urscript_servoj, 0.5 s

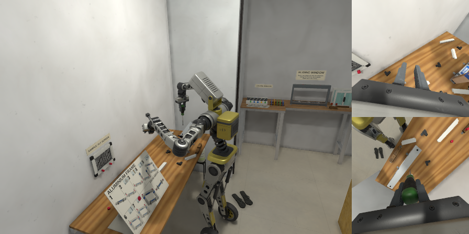R joints 118 18 -83 97 -64 102 -73, 363 -19 411, 4 -2 -100, 41 91 0, 28. L joints 94 104 -77 125 -83 54 -12, 413 376 360, 72 -26 -64, -48 -86 -19, 22. Torso joints 466. Base. Camera -650 1351 1061, 57 -72 -39, -80 -60 -6
servoj([2.0510, 0.3064, -1.4535, 1.6887, -1.1171, 1.7739, -1.2694]) # right
rq_move(190) # right
servoj([1.6449, 1.8130, -1.3501, 2.1789, -1.4491, 0.9490, -0.2078]) # left
rq_move(205) # left
set_torso([0.466])
set_base([0.000, 0.000, 0.0000])

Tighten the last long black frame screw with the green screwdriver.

servoj([2.0083, 0.1732, -1.4107, 1.6677, -1.1302, 1.7507, -1.9453]) # right
rq_move(255) # right
servoj([1.6444, 1.8130, -1.3510, 2.1783, -1.4488, 0.9484, -0.2088]) # left
set_base([0.000, 0.000, 0.0001])
